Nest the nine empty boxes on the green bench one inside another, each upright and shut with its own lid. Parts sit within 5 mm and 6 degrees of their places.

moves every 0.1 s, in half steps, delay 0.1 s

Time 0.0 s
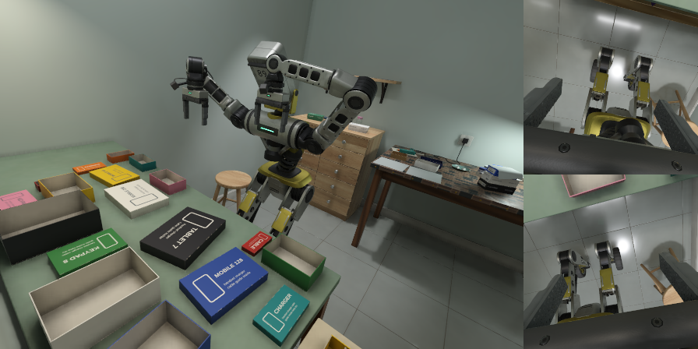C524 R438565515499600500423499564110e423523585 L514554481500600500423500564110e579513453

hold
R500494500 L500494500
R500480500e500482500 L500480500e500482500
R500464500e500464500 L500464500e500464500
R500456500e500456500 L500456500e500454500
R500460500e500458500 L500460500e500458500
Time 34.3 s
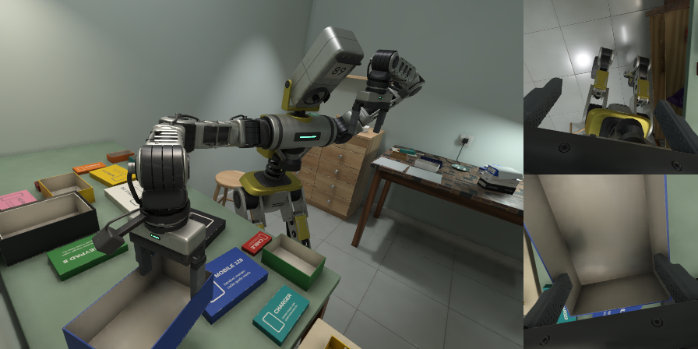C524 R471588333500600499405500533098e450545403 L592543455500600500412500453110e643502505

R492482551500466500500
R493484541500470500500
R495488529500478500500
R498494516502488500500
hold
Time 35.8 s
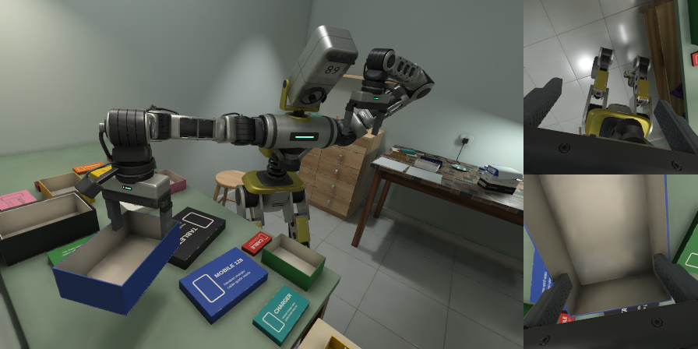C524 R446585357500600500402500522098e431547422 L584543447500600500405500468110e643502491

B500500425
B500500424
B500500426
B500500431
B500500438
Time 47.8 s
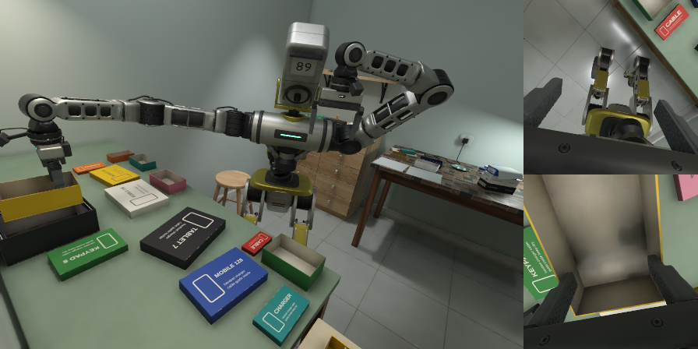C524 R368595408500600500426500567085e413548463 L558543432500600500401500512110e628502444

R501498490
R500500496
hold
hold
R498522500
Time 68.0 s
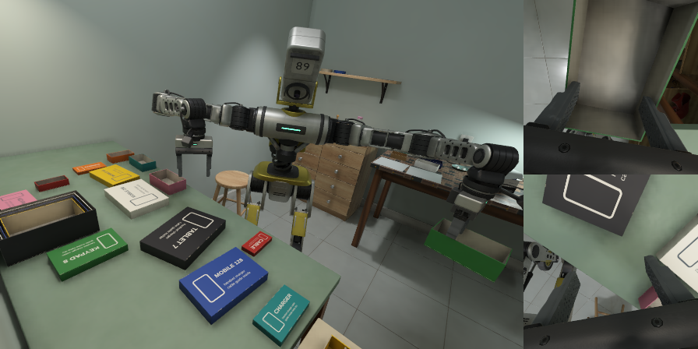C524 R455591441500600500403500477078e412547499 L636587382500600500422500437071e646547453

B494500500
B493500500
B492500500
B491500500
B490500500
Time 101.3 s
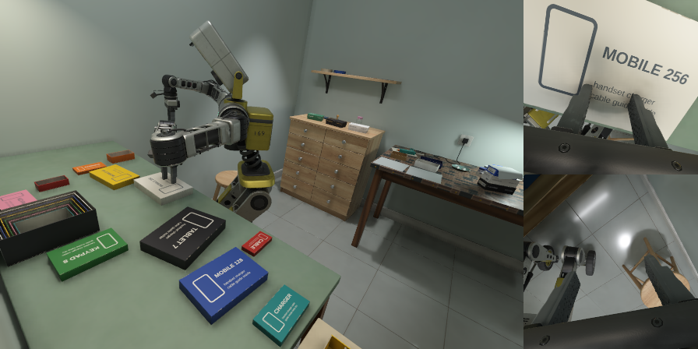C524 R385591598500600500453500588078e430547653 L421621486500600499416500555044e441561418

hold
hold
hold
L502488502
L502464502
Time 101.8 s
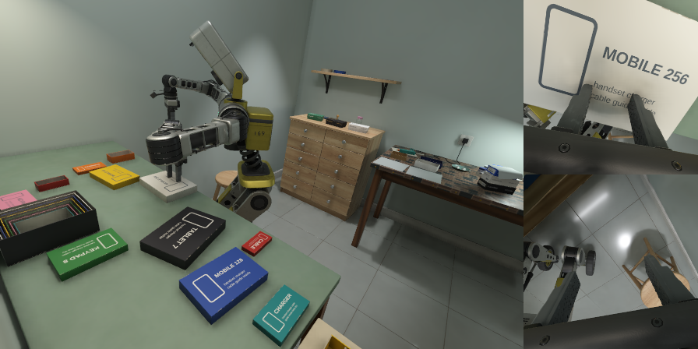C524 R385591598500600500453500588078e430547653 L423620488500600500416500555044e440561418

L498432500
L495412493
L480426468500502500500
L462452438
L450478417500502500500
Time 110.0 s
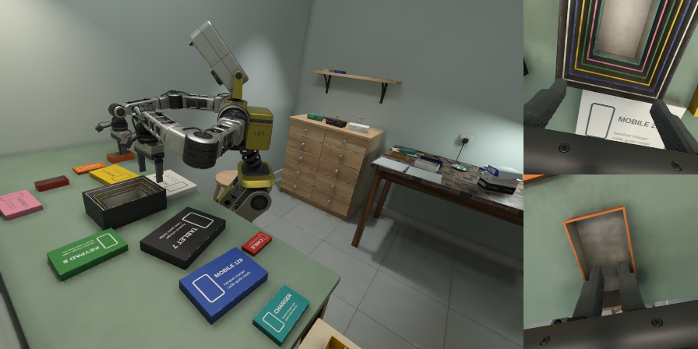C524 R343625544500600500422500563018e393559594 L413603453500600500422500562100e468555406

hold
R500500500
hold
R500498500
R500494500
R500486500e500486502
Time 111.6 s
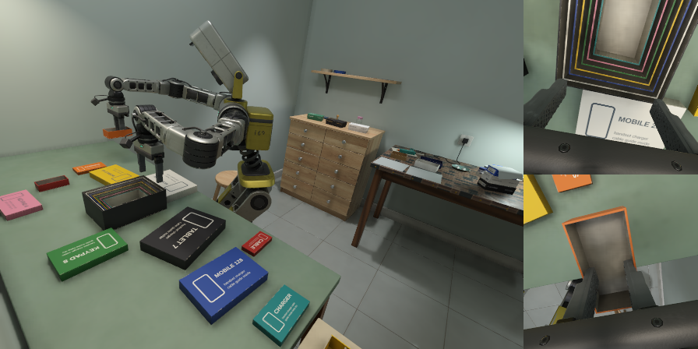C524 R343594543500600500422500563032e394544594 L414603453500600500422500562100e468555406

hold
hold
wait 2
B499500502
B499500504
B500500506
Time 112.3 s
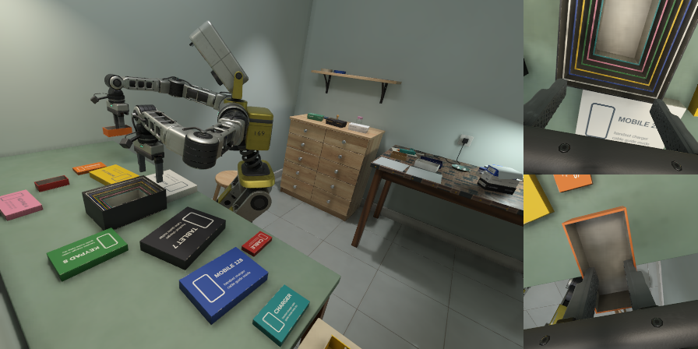C524 R343593543500600500422500562032e394543593 L414603453500600500421500562100e469555406

B500500507
R498500500 B500500509
B500500511
B500500512
B500500513
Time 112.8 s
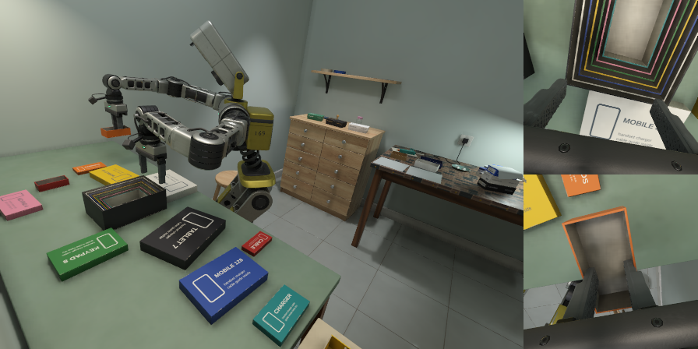C524 R343592539500600500420500560032e393543591 L416603451500600500420500560100e472555406

B500500514
B500500515
B500500516
B500500517
B500500517
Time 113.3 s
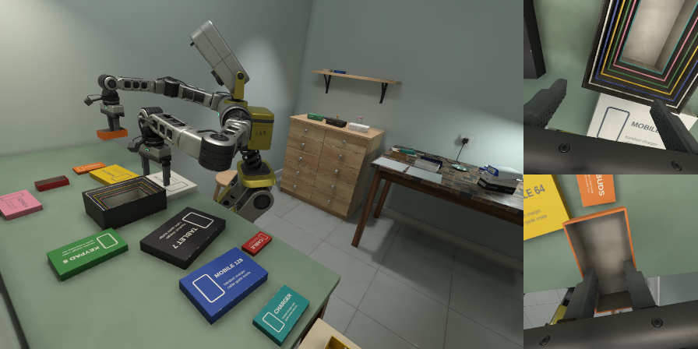C524 R343593531500600500417500556032e390543586 L421603447500600500417500555100e479555405

B500500518
B500500518
B500500518
B500500517
B500500517
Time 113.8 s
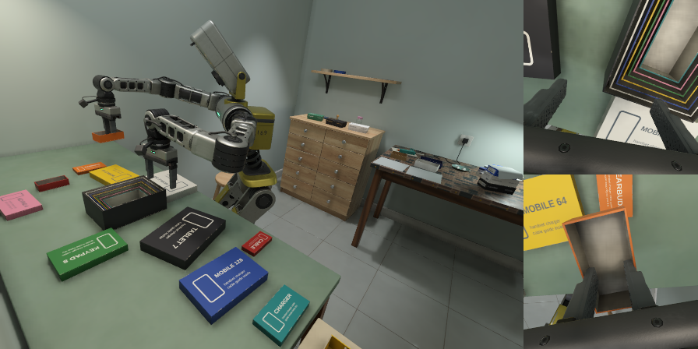C524 R343593521500600500413500550032e386543578 L428603443500600500413500549100e489555405

B500500516
B500500516
B500500515
B500500514
B500500512
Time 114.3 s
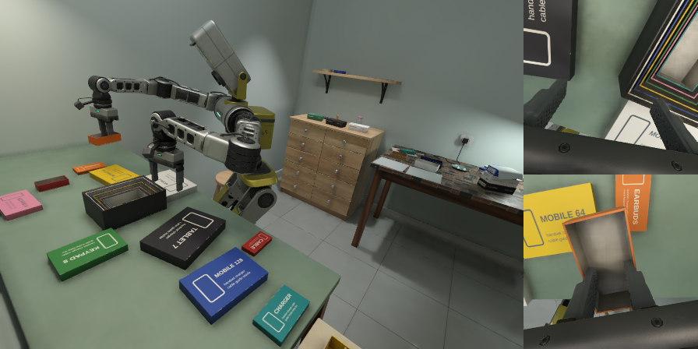C524 R345593512500600500410500544032e384543572 L433603439500600500410500544100e497555405

B500500511
B500500510
B500500509
B500500507
B500500505
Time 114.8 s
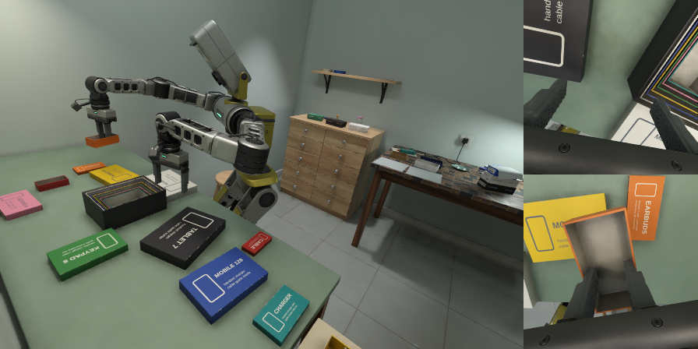C524 R346593507500600500409500541032e383543568 L437603437500600500408500540100e502555405

hold
B500500501
B500500505
B500500514
B500500525
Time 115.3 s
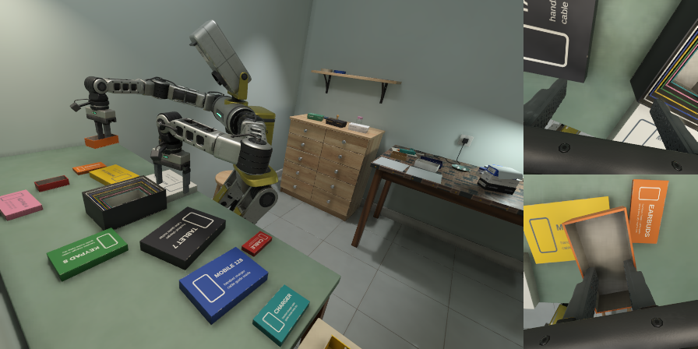C524 R346593504500600500408500540032e382543566 L439603437500600500408500539100e504555406

R502500498 L502500498 B500500535
B500500545
R502500498 L502500500 B500500555
B500500563
L502500500 B500500569
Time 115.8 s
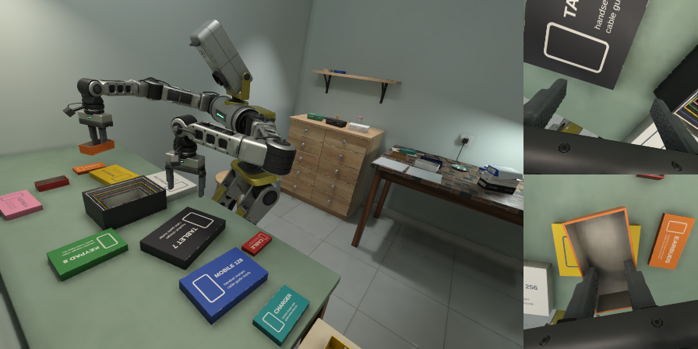C524 R353593482500600500403500524032e378543546 L455603430500600500403500523100e528555411

R500500498 B500500574
B500500578
R502500500500498500500 B500500580
B500500580
B500500578
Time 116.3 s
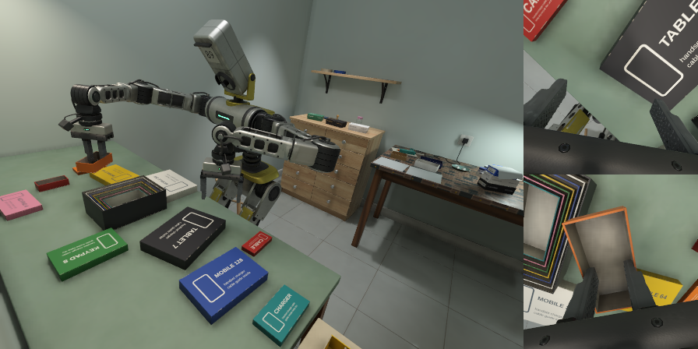C524 R374593446500600500400500495032e380543514 L487603425500600500400500495100e562555428

B500500575
B500500571
B500500565
B500500557
R498500500 B500500548
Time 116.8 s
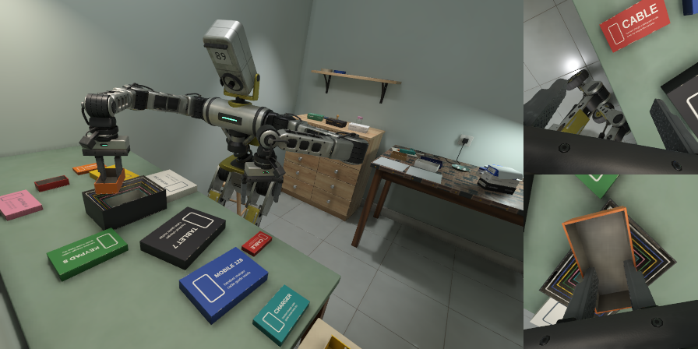C524 R402593419500600500405500469032e389543488 L516603429500600500405500469100e587555450

B500500539
L498500500 B500500529
R498500500 B500500517
R496500502 L498500498 B500500507
hold
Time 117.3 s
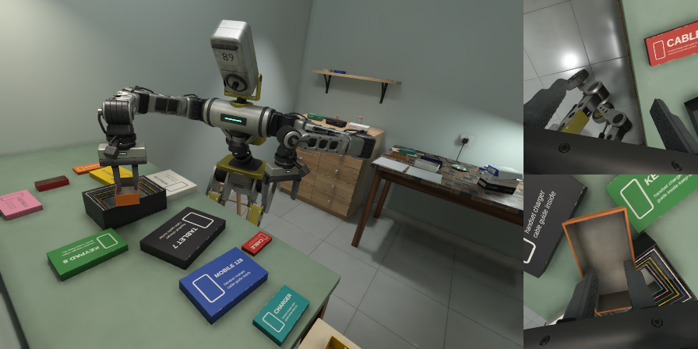C524 R415593411500600500409500459032e394543479 L528603433500600500409500459100e594555460

hold
R500498500500502500500
hold
R500500500
hold
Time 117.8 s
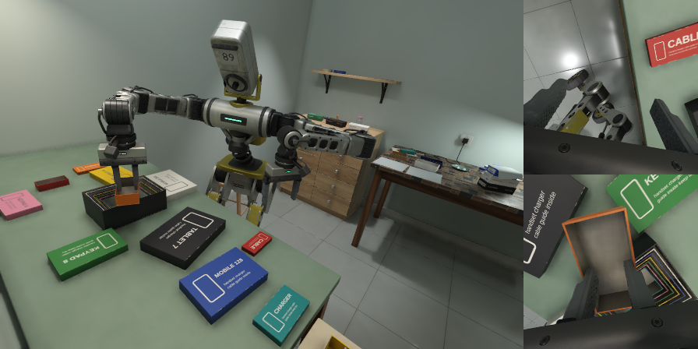C524 R415593411500600500409500459032e393543479 L527603433500600500409500459100e594555459

hold
R500500502500502500500
R495502509500510500500
R490504517500518500500
R487508524500526500500
R485510530500532500500
R486510532500536500500
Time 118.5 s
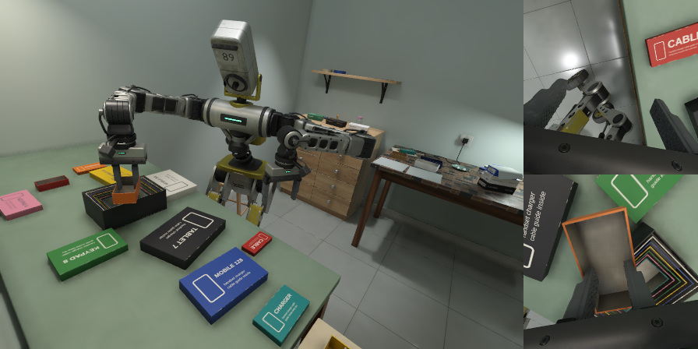C524 R412594416500600500403500477032e387543483 L527603433500600500409500459100e594555459

R484510532500536500500
R483510530500536500500
R483510530502536500500
R485510530502534500500e475496525
R486510532500534500500
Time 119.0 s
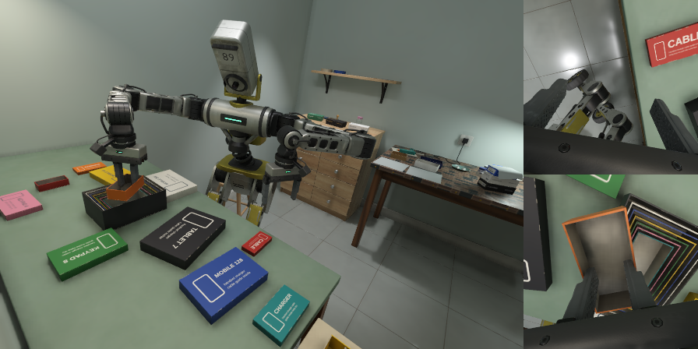C524 R408597424500600500401500510032e379544490 L527603433500600500409500459100e594555459

R484508532500536500500
R483508530500536500500
R483510528500536500500
R485510528500536500500
R483510530502536500500
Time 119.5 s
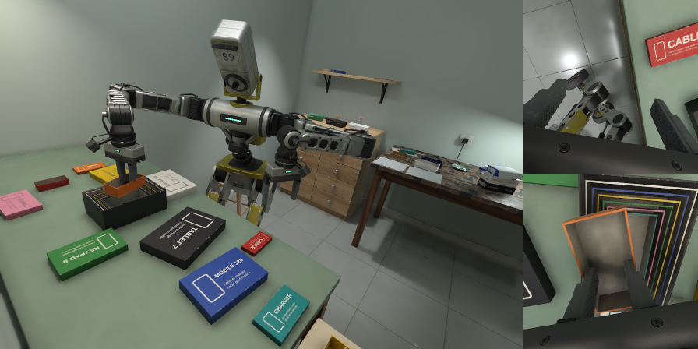C524 R404600432500600500409500542032e373544497 L527603433500600500409500458100e594555459

R483510528502534500500
R487508524500528500500
R490506517500520500500e490492517
R495502511500512500500e497492506
hold
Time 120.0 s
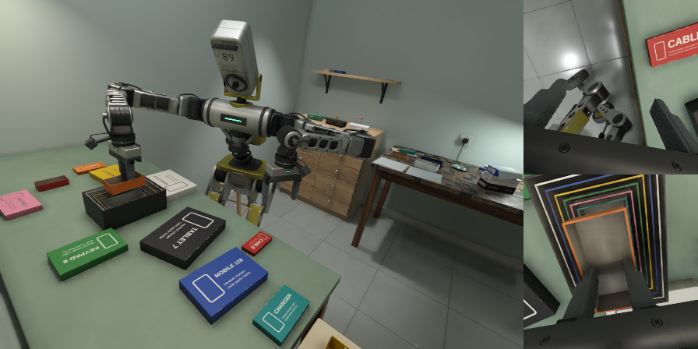C524 R401601438500600500421500562032e369544502 L527603433500600500409500458100e594555459

R500500500
hold
hold
R500522500
R498544500
R498558500
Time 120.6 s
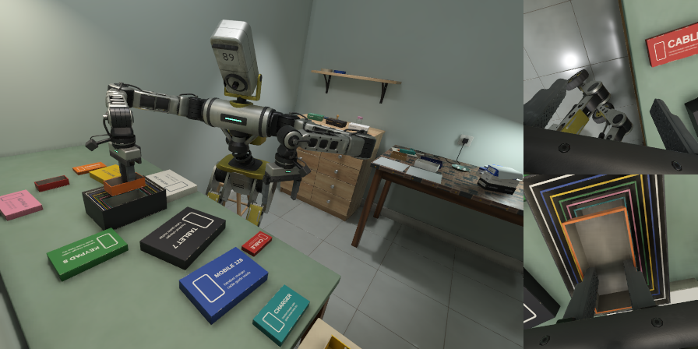C524 R401606438500600500422500562032e369546502 L527603433500600500409500459100e594555459

R500560500
R500560500
R500556500
R500540500
R500526500
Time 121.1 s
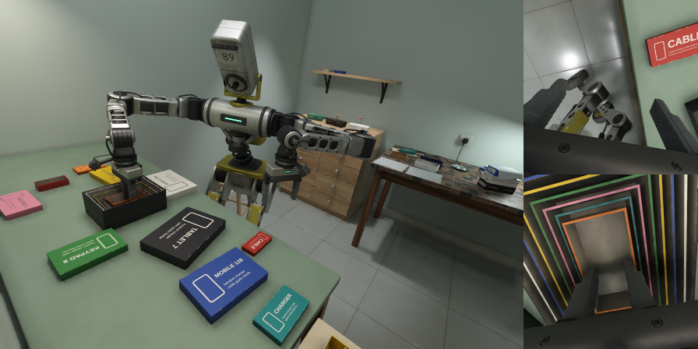C524 R401620438500600500421500562032e369553501 L527603433500600500409500459100e594555459

hold
R500504500
hold
R500500500500500500490
R500500500500500500490
R500500500500500500490
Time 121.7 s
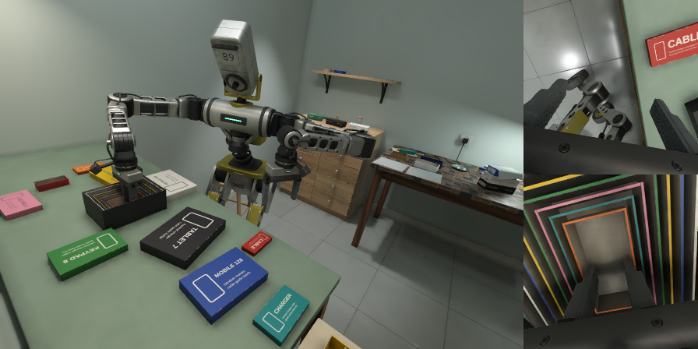C524 R401622438500600500421500562022e369553501 L527603433500600500409500459100e594555459

hold
R500500500500500500509
hold
hold
hold
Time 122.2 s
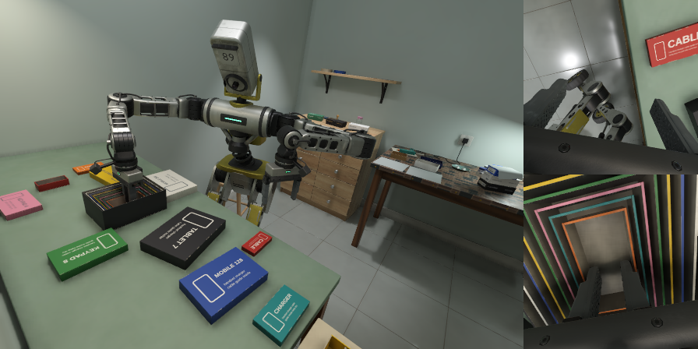C524 R401622438500600500421500562024e369553501 L527603433500600500409500459100e594555459

hold
R500484500
R500462500e500478502
R500434500e500464504
R494418501
R471426509
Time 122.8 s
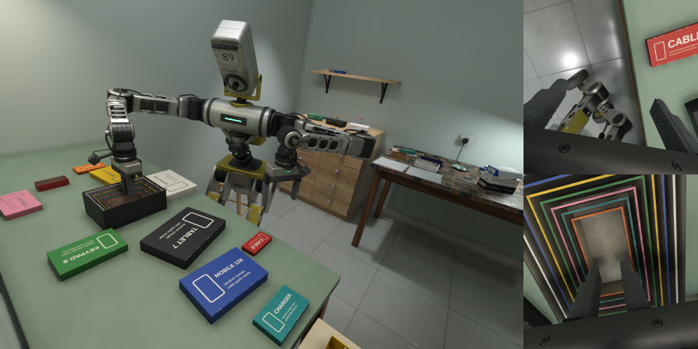C524 R400609438499600500421500562024e369547502 L527602433500600500409500458100e594555459

R444450519
R420476525
R407492529500500500488
R401500532e474502555
R401502532
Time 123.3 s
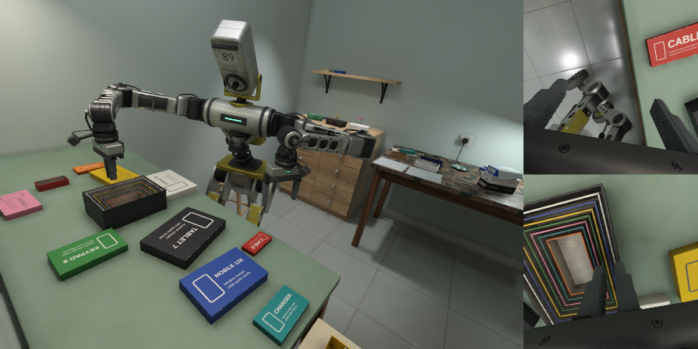C524 R380603445500600500421500562012e362546515 L527603433500600500409500459100e594555459

R403502532
R403502532
R403500532
R403500534
R403500532
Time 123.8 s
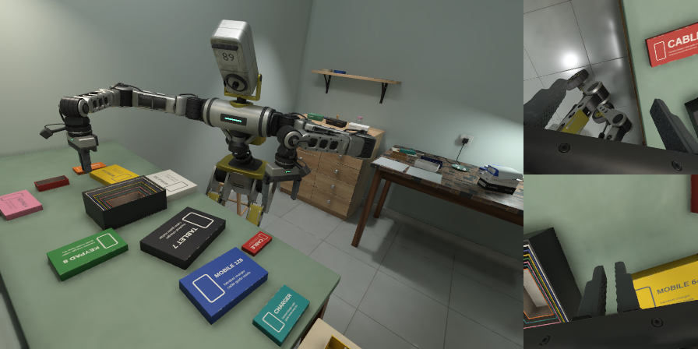C524 R354603454500600500421500562012e359549526 L527603433500600500409500459100e594555459

R403500532e496498519
R403500532
R403500532
R403506530500498500500
R407516527
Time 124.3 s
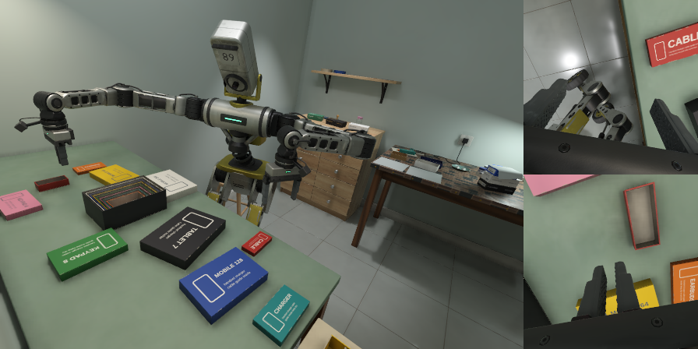C524 R328603463500600500421500562012e358550528 L527603433500600500409500458100e594555459

R431544514
R456570499
R479574492
R491558495
R500532498
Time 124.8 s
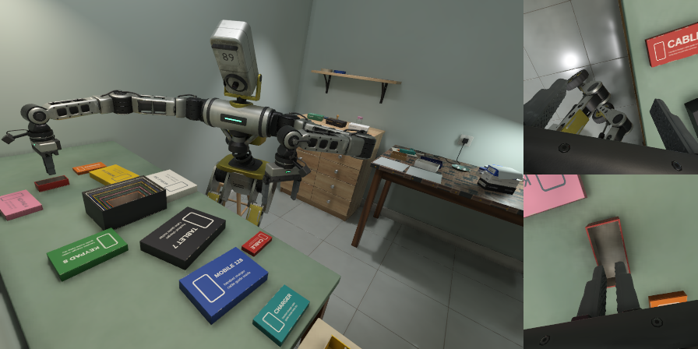C524 R317618464500600500421500561012e359556522 L527603433500600500409500459100e594555459

hold
hold
hold
R498514502e498498502
R498528504500498500500
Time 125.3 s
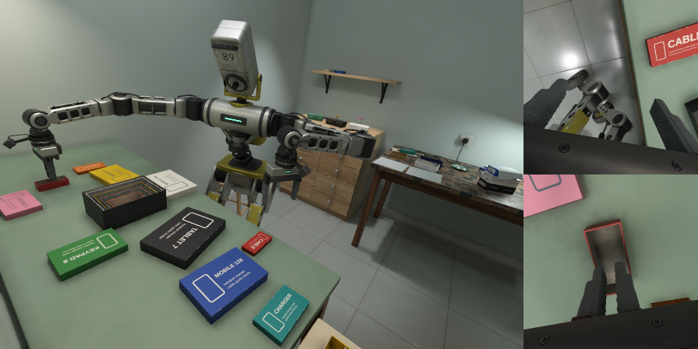C524 R317620464500600500421500561012e359557522 L527603433500600500409500458100e594555459

R498534502
R500532500
R500520500
R500506500500500502510
hold
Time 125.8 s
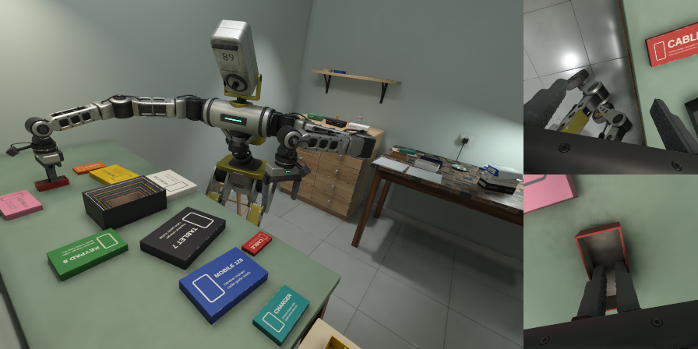C524 R316627465500600500420500560020e360559521 L527603433500600500409500459100e594555459

R500498500500500500500
hold
hold
R500492500
R500480500
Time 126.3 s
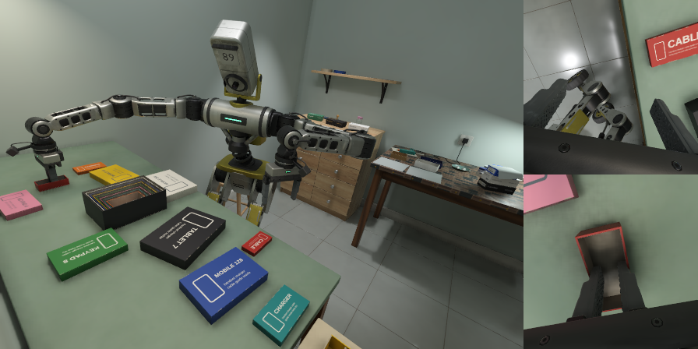C524 R317626464500600500420500560019e359559521 L527603433500600500409500459100e594555459

R500452500
R502424500
R508406497
R517406494
R550432484e498466514
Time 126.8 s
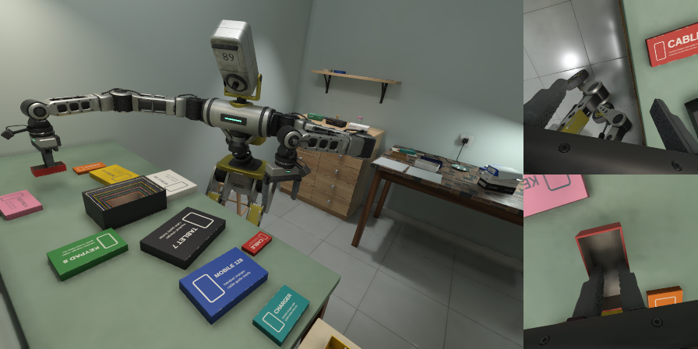C524 R318607464500600500420500560019e359552524 L527603433500600500409500458100e594555459

R582462476
R597486470
R601498468
R601504468
R603504468
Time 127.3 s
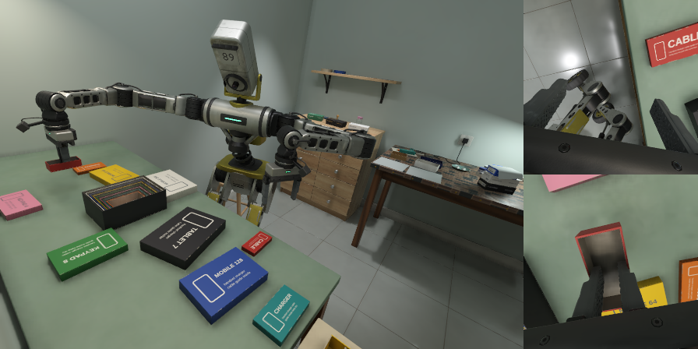C524 R343602456499600500420499561019e359549526 L527603433500600500409500458100e594555459

R603502468500502498500e506490481
R603502468e509488473
R601502468e512490464
R601504468
R601502468
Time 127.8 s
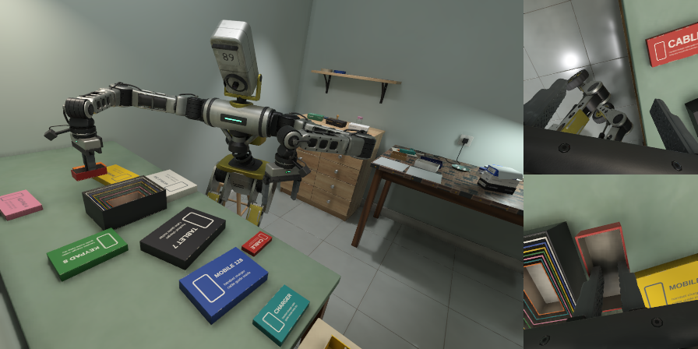C524 R370603447499600500421500561019e361547518 L527603433500600500409500459100e594555459

R601502468
R601502468
R599502468e530490444
R583502472500502500500
R562500481
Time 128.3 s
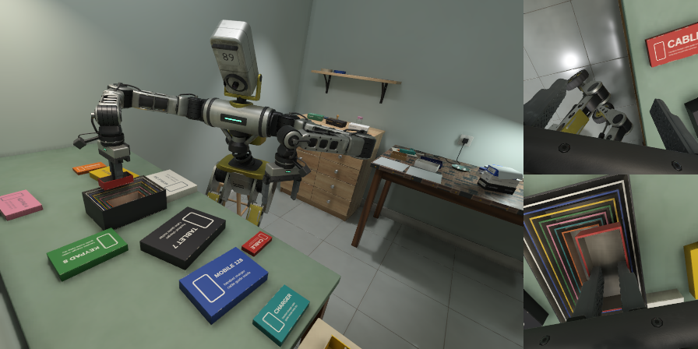C524 R396603438499600500421499562019e368545505 L527602433500600500409500458100e594555459

R533502490
R512500497
hold
hold
R498520498
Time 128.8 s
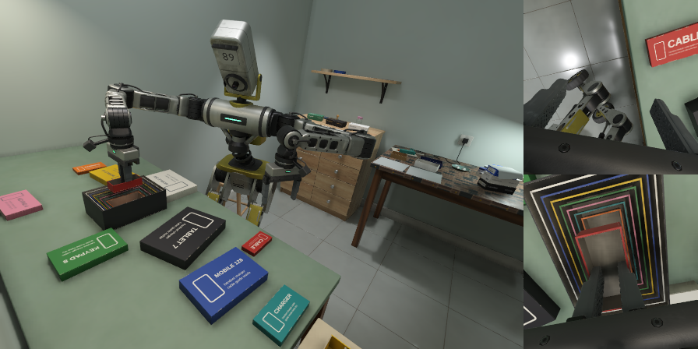C524 R400603437499600500422500562019e369545502 L527603433500600500409500459100e594555459

R498542496
R498558498
R500560500
R500558500e500518498
R500550500
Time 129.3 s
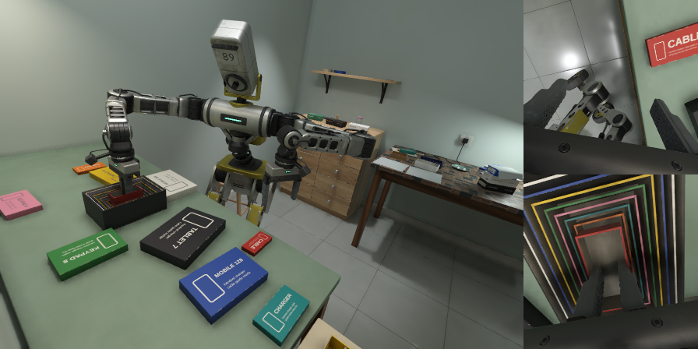C524 R400615437500600500421500562019e369550501 L527603433500600500409500459100e594555459

R500536500
R500524500
R500512500
R500504500
hold
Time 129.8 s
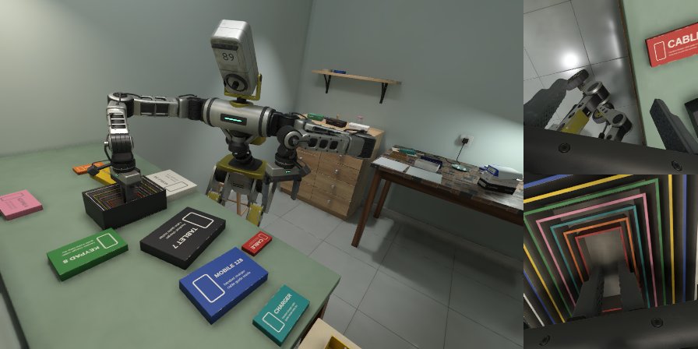C524 R400623437500600500421500562019e369553500 L527603433500600500409500458100e594555459

R500500500500500500491
R500500500500500500491
hold
R500500500500500500503
hold
hold
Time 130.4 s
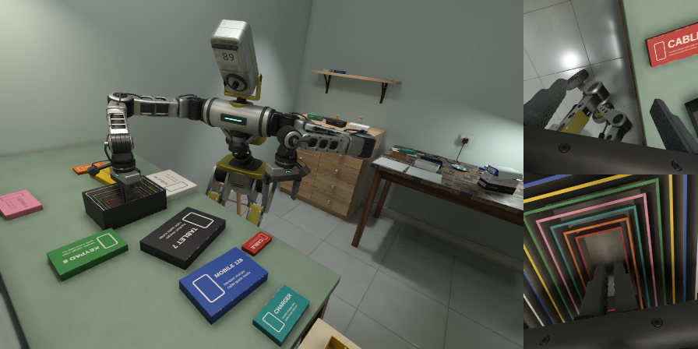C524 R400623437500600500421500562012e369553500 L527603433500600500409500459100e594555459

hold
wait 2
R500482500 L495500493500508500462
R500462500 L492500485500518500500
R500434500 L487500479500526500500
R498416502500498500500 L485500476500530500500
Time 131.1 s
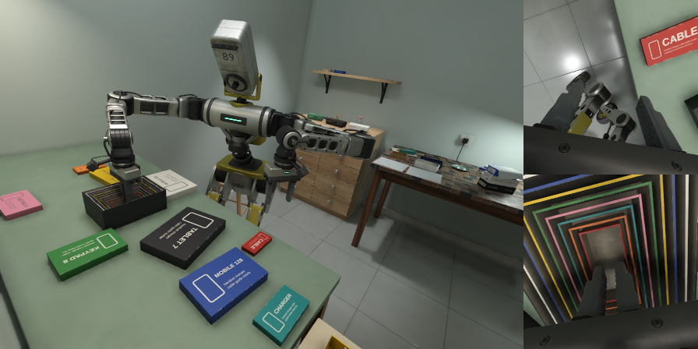C524 R400615437500600500421500562012e369550501 L526603430500600500405500469062e592555457

R494418517500490500500 L485500472500534500500
R486432536500482500500e484468534 L485500472500536500500
R480454553500474500500 L483500472500534500500
R475472561500468500500 L483500472500534500500
R473480566502464500500 L485502472500534500500
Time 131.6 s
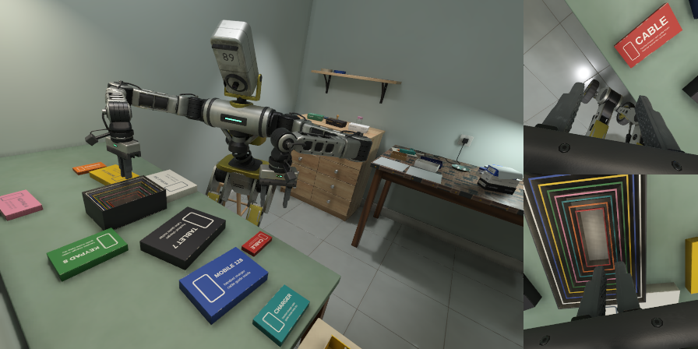C524 R396599447499600499411500546012e364544512 L521603422500600500400500500062e587556451

R475480565502464500500 L485502474498534500500
R475480565500464500500 L485500474498534500500
R473480566500464500500 L485500472500534500500
R473480566502464500500 L485500472500534500500
R475480563502466500500 L485500472500534500500
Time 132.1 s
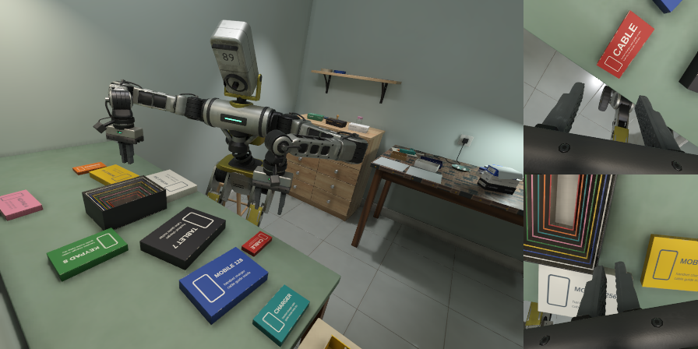C524 R389594465500600499401500514012e358546530 L517603415500600500405500532062e581556447

R480484553502472500500 L483500472500534500500e478496484
R485490540500480500500 L483502474500534500500e478494484
R492494521500490500500 L487502477498528500500
L492500483498520500500
L495500491
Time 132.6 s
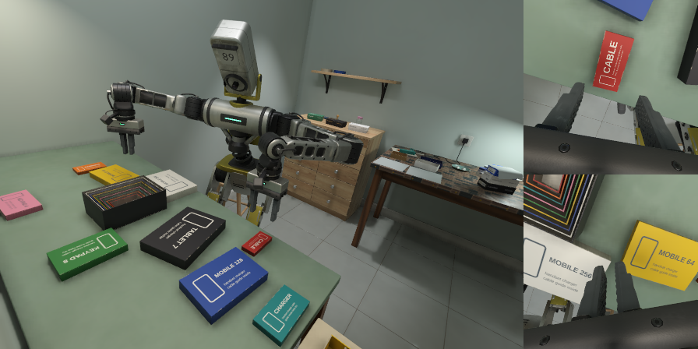C524 R386591473500600499400500499012e357547539 L513603409500600500417500556062e576555443

L498500496500502500500
hold
hold
L500528498
L497558494
L497584490
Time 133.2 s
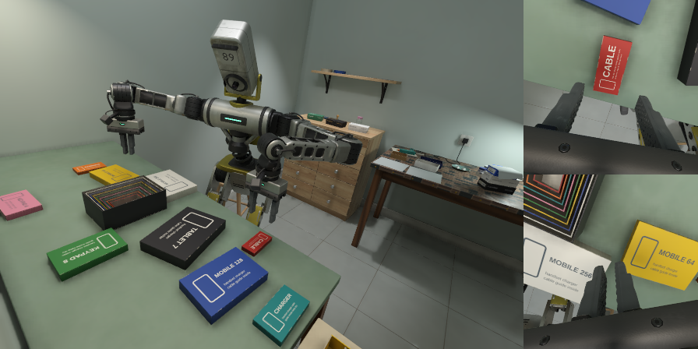C524 R386591473500600500400500499012e357547539 L513607408500600500418500557062e576558443

L495592491
L497578494
L500554498
L500526500
hold
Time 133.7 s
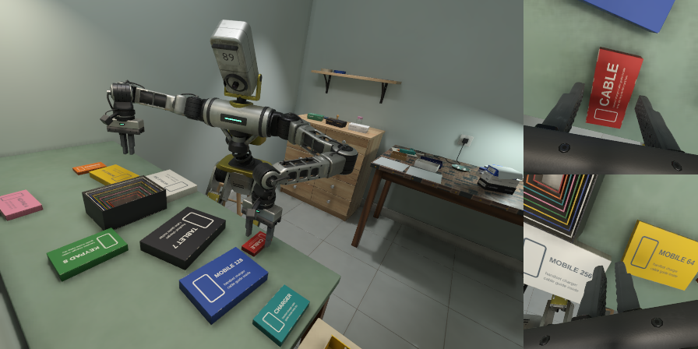C524 R386591473500600500400500499012e357547539 L512626406500600500418500557062e574564443

L500500500
hold
L500500500500500500481
hold
hold
hold
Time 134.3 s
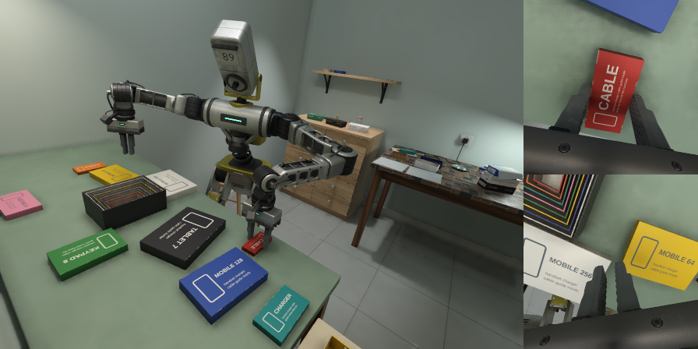C524 R386591473500600500400500499012e357547539 L512626406500600500418500557046e574564443

L500498500500500500495
L500494500e502490500
L500484500
L500460500
L498434500
L498414500
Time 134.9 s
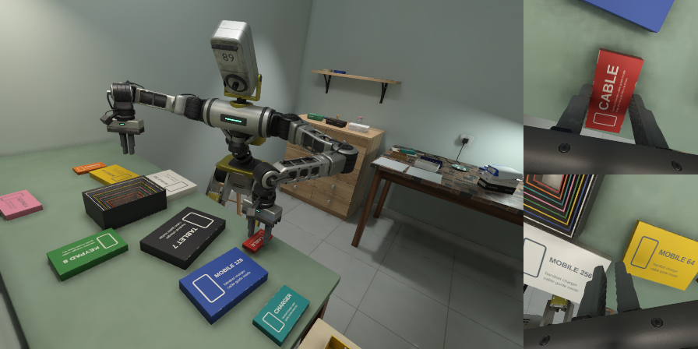C524 R386591473500600500400500499012e357547539 L512620406500600500418500557045e575561442

L492408501500498500500
L466420502500494500500
L436440502502490500500
L414464502502488500500e427478464
L406482503500486500500e422482467
